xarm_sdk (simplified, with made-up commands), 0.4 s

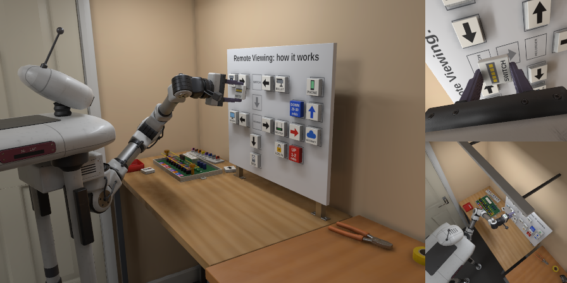R 687 -302 395, 94 -30 -15, -14 5 -99, 49. Base. Camera -317 -1136 523, 70 68 -23, 69 -72 -3
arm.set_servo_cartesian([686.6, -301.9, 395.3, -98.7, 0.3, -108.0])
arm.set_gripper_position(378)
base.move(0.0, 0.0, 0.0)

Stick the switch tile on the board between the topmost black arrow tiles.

arm.set_servo_cartesian([735.2, -310.3, 422.8, -89.8, -0.5, -106.9])
arm.set_gripper_position(316)
base.move(-0.2, 0.1, 0.0)
